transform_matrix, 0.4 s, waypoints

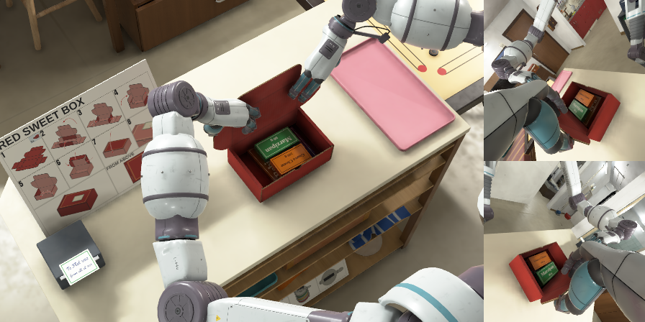R 769 -81 180, 21 19 -96, -39 92 10, 52, tips 21 22 153, 30 93 154, 6 95 154. L 765 154 181, 22 -18 -96, 36 93 -9, 50, tips 21 -23 153, 30 -93 154, 6 -96 154. Base. Camera -32 662 1627, 42 -29 -86, -55 -84 1
right matrix: -0.896 -0.390 0.214 0.769 -0.352 0.916 0.194 -0.081 -0.272 0.099 -0.957 0.180; gripper: 0.052; thumb: 0.021 0.022 0.153; index: 0.030 0.093 0.154; middle: 0.006 0.095 0.154
left matrix: -0.905 0.364 0.217 0.765 0.329 0.927 -0.182 0.154 -0.268 -0.094 -0.959 0.181; gripper: 0.050; thumb: 0.021 -0.023 0.153; index: 0.030 -0.093 0.154; middle: 0.006 -0.096 0.154
base: 0.000 0.000 0.000

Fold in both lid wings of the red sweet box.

right matrix: -0.950 -0.110 0.291 0.760 -0.057 0.981 0.186 -0.078 -0.306 0.160 -0.938 0.182; gripper: 0.035; thumb: 0.023 0.038 0.150; index: 0.030 0.085 0.153; middle: 0.006 0.090 0.153
left matrix: -0.952 0.075 0.297 0.755 0.026 0.986 -0.166 0.151 -0.305 -0.150 -0.940 0.182; gripper: 0.034; thumb: 0.022 -0.038 0.150; index: 0.030 -0.083 0.152; middle: 0.006 -0.090 0.153
